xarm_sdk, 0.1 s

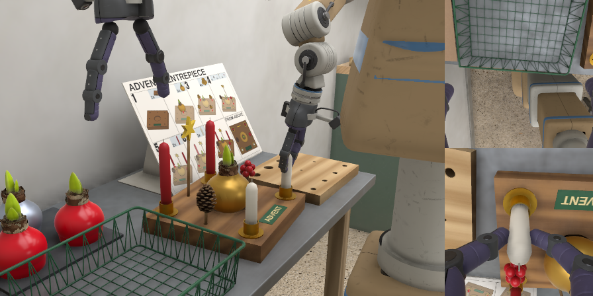R 305 -266 113, 21 1 -98, 0 100 1, 16, tips 0 -16 146, 0 17 146. L 372 172 337, 0 0 -100, 0 -100 0, 126, tips 0 75 146, 0 -74 147. Base. Camera -11 650 464, 44 -84 -31, -89 -46 0
right.set_servo_cartesian([304.6, -265.6, 113.0, 179.7, 11.9, -179.8])
right.set_gripper_position(111)
right.move_thumb(0.0, -16.3, 145.7)
right.move_index(0.0, 16.8, 146.1)
left.set_servo_cartesian([371.9, 171.8, 337.1, -180.0, 0.1, 0.0])
left.set_gripper_position(850)
left.move_thumb(0.0, 74.6, 146.0)
left.move_index(0.0, -74.0, 146.6)
base.move(0.0, 0.0, 0.0)

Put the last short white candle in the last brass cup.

right.set_servo_cartesian([305.1, -265.3, 111.7, 179.8, 11.9, -179.8])
right.set_gripper_position(101)
right.move_thumb(0.0, -17.3, 145.7)
right.move_index(0.0, 17.8, 146.1)
